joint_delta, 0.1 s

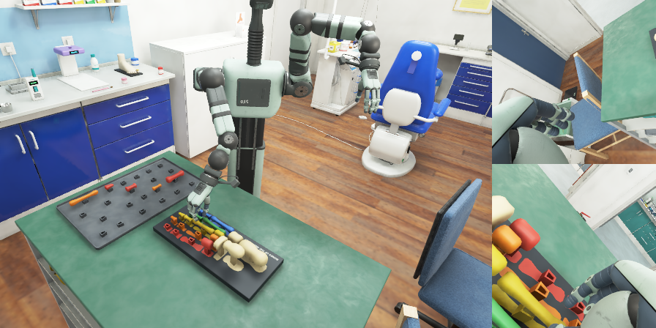R joints 112 -8 14 74 40 -8 38, 631 -194 88, 4 0 -100, 72 -70 3, 12, tips 13 22 105, 13 56 105, 5 37 59, -8 34 54. L joints 158 -16 -69 106 -70 -25 1, 435 354 428, 0 0 -100, -100 0 0, 81, tips 13 10 103, 18 -89 104, 3 -89 105, -11 -90 102. Torso joints 830. Base. Camera 1403 -106 796, -84 6 -54, 4 100 5

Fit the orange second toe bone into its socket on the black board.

R521515515551551493570501t500500500i500500500m500500502r500500500 L499500501499500500501500 B500500500
